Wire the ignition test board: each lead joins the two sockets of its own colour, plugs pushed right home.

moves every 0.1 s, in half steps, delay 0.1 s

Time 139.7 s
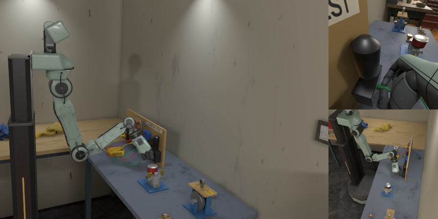C514 R487695708533588533543517411000t521543628i525566631m508554576r487552568e382682686

R521500511
R523500512t506523486
R525500513
R502502501500500500500
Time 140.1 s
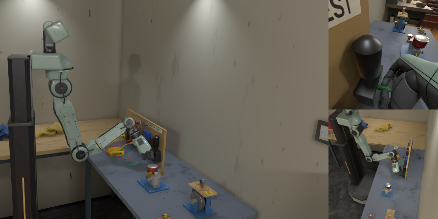C514 R488695708533588533543517411000t518543628i525567632m508554576r487552568e382682686

hold
hold
hold
hold
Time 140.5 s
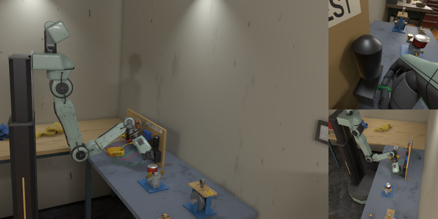C514 R487695708534588533543517411000t518543628i525566632m508554576r487552568e382682686

hold
R500500500
R496500498
hold
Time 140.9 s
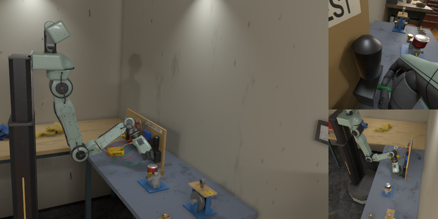C514 R487695708534588534543517411000t519543628i525566632m508554576r487552568e382682686

Rt505520489i504479486m500500499r499501499
Rt505519490i504480487
Rt505521488i504478485
Rt504517490i503482488
Rt501506497i501493496
Rt500499500i499500500
